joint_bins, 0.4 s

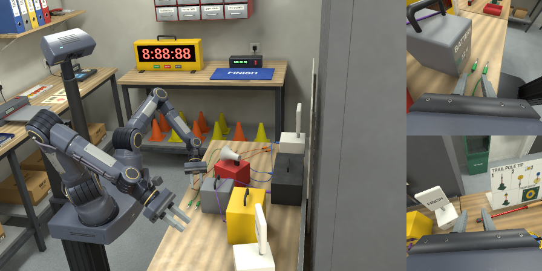R joints 53 1 39 120 75 -7 86, 505 -359 1151, 81 -14 -57, -17 -98 0, 32. L joints 82 58 46 112 -11 37 66, 357 261 864, 22 -77 -60, -96 -27 0, 32. Torso joints 587. Base. Camera 873 -1304 1957, -25 86 -45, 97 24 -8

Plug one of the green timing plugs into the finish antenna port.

128 128 128 128 128 128 128 74 122 132 126 134 126 113 127 73 128 128 128 128
